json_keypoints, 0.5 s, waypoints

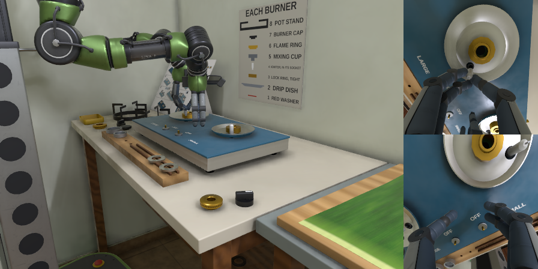R 361 -302 921, -1 1 -100, -64 -77 0, 48, tips 0 -33 145, 12 32 147, -12 32 146. L 432 -161 936, 0 0 -100, 86 -51 0, 0, tips 0 8 145, 12 -14 147, -12 -3 145. Base. Camera -264 -991 1131, 65 71 -27, 73 -69 -3
{"right": {"points": [362.0, -302.7, 1040.7, 383.1, -275.9, 920.7, 339.6, -328.1, 920.7], "thumb": [0.0, -32.9, 145.3], "index": [11.5, 31.8, 146.6], "middle": [-11.5, 32.3, 146.3]}, "left": {"points": [432.0, -161.3, 1055.6, 440.5, -166.5, 935.6, 423.2, -156.3, 935.6], "thumb": [0.0, 7.7, 144.9], "index": [11.5, -13.6, 147.1], "middle": [-11.5, -3.4, 144.6]}, "base": [0.0, 0.0, 0.000]}

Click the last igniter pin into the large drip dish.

{"right": {"points": [361.6, -302.3, 1041.0, 382.8, -275.4, 921.0, 339.2, -327.8, 920.9], "thumb": [0.0, -33.0, 145.2], "index": [11.5, 31.8, 146.5], "middle": [-11.5, 32.5, 146.2]}, "left": {"points": [433.2, -161.8, 1051.8, 442.3, -167.2, 931.8, 425.0, -157.0, 931.7], "thumb": [0.0, 2.0, 142.6], "index": [11.5, -3.6, 143.1], "middle": [-11.5, -3.2, 144.6]}, "base": [0.0, 0.1, 0.000]}
